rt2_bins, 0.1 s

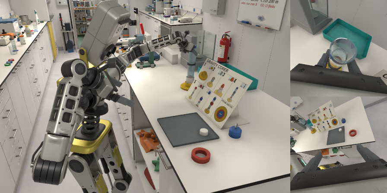R 254 -208 365, 50 62 -61, 63 -74 -24, 110. L 433 719 263, 47 60 -64, 79 -61 0, 50. Base. Camera 527 -918 726, -24 86 -45, 97 25 -2

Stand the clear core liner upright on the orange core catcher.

0 128 128 128 128 128 128 0 128 128 126 128 128 128 164 128 128 128
